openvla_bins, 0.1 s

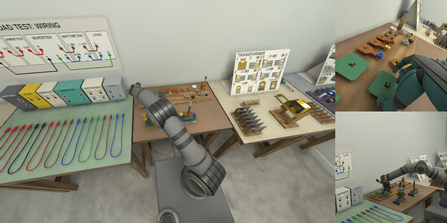R -88 -91 819, -6 27 96, 99 -13 10, 39, tips 12 4 97, 13 75 97, 5 36 62. Base. Head -10 52. Camera 613, 0 -61 -79

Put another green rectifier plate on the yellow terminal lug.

129 128 128 128 128 128 124 128 128 128 128 128 128 128 128 128 128 128 128 128 128
